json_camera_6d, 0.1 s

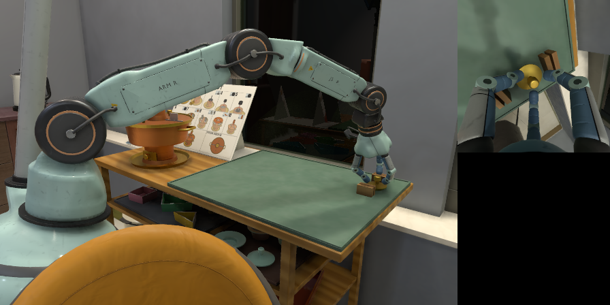R 425 67 990, 31 83 47, 95 -24 -20, 39, tips 0 -27 146, 23 13 146, -24 14 146. Base. Camera 389, -1 -96 -28
{"arm": {"position": [0.425, 0.067, 0.990], "rotation": [0.048, -0.503, 0.863, 0.950, -0.245, -0.196], "gripper": 0.039, "thumb": [0.000, -0.027, 0.146], "index": [0.023, 0.013, 0.146], "middle": [-0.024, 0.014, 0.146]}, "base": [0.000, 0.000, 0.000]}

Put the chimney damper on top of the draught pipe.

{"arm": {"position": [0.425, 0.068, 0.990], "rotation": [0.049, -0.503, 0.863, 0.949, -0.245, -0.197], "gripper": 0.028, "thumb": [0.000, -0.025, 0.146], "index": [0.019, 0.011, 0.145], "middle": [-0.020, 0.012, 0.145]}, "base": [0.000, 0.000, 0.000]}
